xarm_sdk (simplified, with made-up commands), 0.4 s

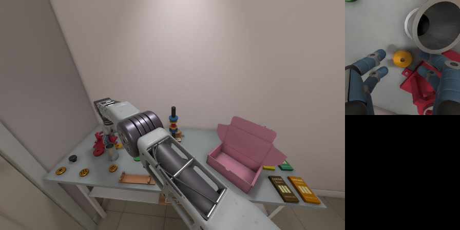R 815 594 833, -1 0 -100, -57 82 0, 57, tips 19 -37 147, 18 36 146, -18 37 146, -18 -37 147. Base. Camera 317 198 1360, 85 8 -52, 9 -100 0
arm.set_servo_cartesian([815.5, 594.0, 832.7, 179.9, -0.5, -145.0])
arm.set_gripper_position(384)
arm.move_thumb(18.5, -36.6, 146.7)
arm.move_index(18.4, 36.3, 146.4)
arm.move_middle(-18.4, 36.9, 146.3)
arm.move_ring(-18.4, -36.9, 146.8)
base.move(0.0, 0.0, 0.0)

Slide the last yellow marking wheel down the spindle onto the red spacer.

arm.set_servo_cartesian([816.1, 594.3, 817.8, 179.9, -0.5, -145.0])
arm.set_gripper_position(385)
arm.move_thumb(18.5, -36.5, 146.7)
arm.move_index(18.4, 36.6, 146.4)
arm.move_middle(-18.4, 36.5, 146.4)
arm.move_ring(-18.4, -37.2, 146.8)
base.move(-0.1, 0.0, 0.0)
